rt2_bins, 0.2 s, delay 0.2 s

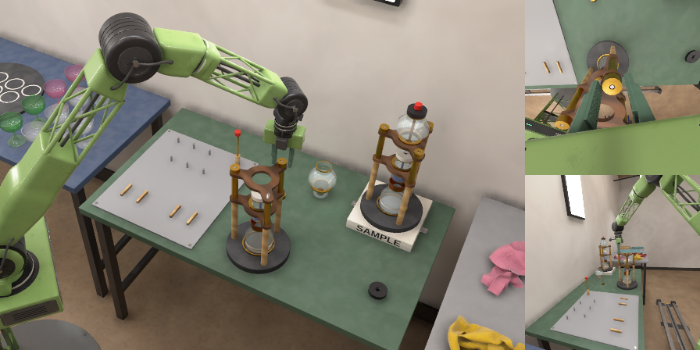R 881 -22 320, -1 0 -100, 80 -60 -1, 38. Base. Camera 293 -1223 1556, 29 66 -69, 93 -37 4

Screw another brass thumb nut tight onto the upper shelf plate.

0 128 128 128 128 127 128 206 128 128 128
